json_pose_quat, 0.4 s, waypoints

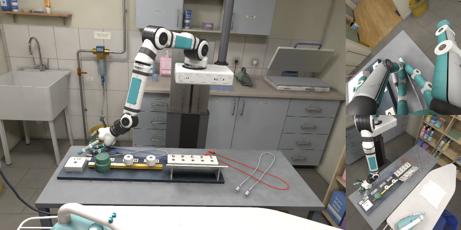R 428 -524 29, -8 -76 -65, 6 64 -76, 3, tips 0 -7 144, 99 -32 140, 9 7 146, -9 7 146, -99 -32 140. Base. Camera 1527 -186 706, -91 5 -40, 3 100 6
{"arm": {"position": [0.428, -0.524, 0.029], "rotation": [0.022, -0.046, -0.906, 0.420], "gripper": 0.003, "thumb": [0.000, -0.007, 0.144], "index": [0.099, -0.032, 0.140], "middle": [0.009, 0.007, 0.146], "ring": [-0.009, 0.007, 0.146], "little": [-0.099, -0.032, 0.140]}, "base": [0.000, 0.000, 0.000]}

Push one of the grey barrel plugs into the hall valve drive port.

{"arm": {"position": [0.428, -0.524, 0.055], "gripper": 0.000, "thumb": [0.000, -0.006, 0.144], "middle": [0.005, 0.007, 0.144], "ring": [-0.004, 0.006, 0.144]}, "base": [-0.001, 0.000, 0.000]}
